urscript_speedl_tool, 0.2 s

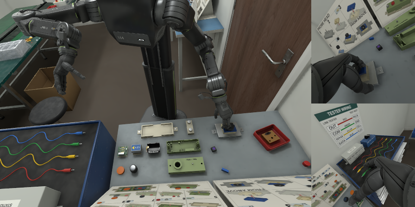R -368 374 449, 50 58 -64, -86 25 -44, 81, tips 13 -10 103, 18 89 104, 3 90 105, -11 90 102, -24 88 86. L 232 704 450, 0 100 -1, -38 1 93, 53, tips 13 -8 105, 20 -71 106, 8 -77 106, -8 -34 55, -18 -33 50. Base. Camera 1563, -10 76 65, 99 13 0

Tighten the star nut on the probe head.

speedl(in_tool([-0.004, 0.002, -0.009, 0.00, 0.00, 0.00]), a=5) # right
rq_move(0) # right
set_thumb([0.000, 0.000, 0.000]) # right
set_index([0.000, 0.000, 0.000]) # right
set_middle([0.000, 0.000, 0.000]) # right
set_ring([0.000, 0.000, 0.000]) # right
set_little([0.000, 0.000, 0.000]) # right
speedl(in_tool([-0.119, 0.007, -0.004, 0.00, 0.00, 0.00]), a=5) # left
rq_move(104) # left
set_thumb([0.000, 0.000, 0.000]) # left
set_index([0.000, 0.000, 0.000]) # left
set_middle([0.000, 0.017, 0.000]) # left
set_ring([0.000, 0.000, 0.000]) # left
set_little([0.000, 0.000, 0.000]) # left
set_base([0.000, 0.000, 0.00])
